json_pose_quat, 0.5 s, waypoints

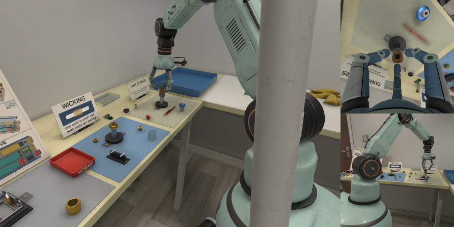R 504 -185 91, 0 1 -100, -35 94 1, 40, tips 0 -28 146, 24 14 146, -24 14 146. Base. Camera -125 475 407, 59 -68 -44, -73 -68 6
{"arm": {"position": [0.504, -0.185, 0.091], "rotation": [0.001, -0.177, 0.984, 0.004], "gripper": 0.040, "thumb": [0.000, -0.028, 0.146], "index": [0.024, 0.014, 0.146], "middle": [-0.024, 0.014, 0.146]}, "base": [0.000, 0.000, 0.000]}

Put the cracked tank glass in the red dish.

{"arm": {"rotation": [0.001, -0.175, 0.984, 0.005], "gripper": 0.024, "thumb": [0.000, -0.020, 0.146], "index": [0.017, 0.010, 0.146], "middle": [-0.016, 0.009, 0.146]}}
